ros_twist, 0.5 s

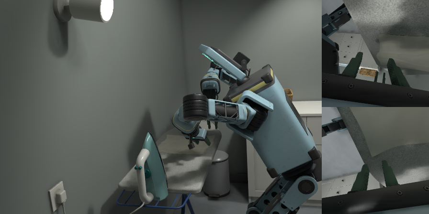R 323 -190 941, -1 -20 -98, 100 -5 0, 30. L 332 95 941, -22 -68 -70, 95 -30 -1, 56. Camera -11 1803 1552, 30 -93 -22, -95 -29 -9

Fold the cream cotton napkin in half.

right_twist: {linear: {x: 0.000, y: 0.000, z: 0.000}, angular: {x: 0.00, y: 0.00, z: 0.00}}
right_gripper: {position: 0.030}
left_twist: {linear: {x: 0.003, y: 0.001, z: -0.003}, angular: {x: 0.00, y: 0.00, z: 0.00}}
left_gripper: {position: 0.056}
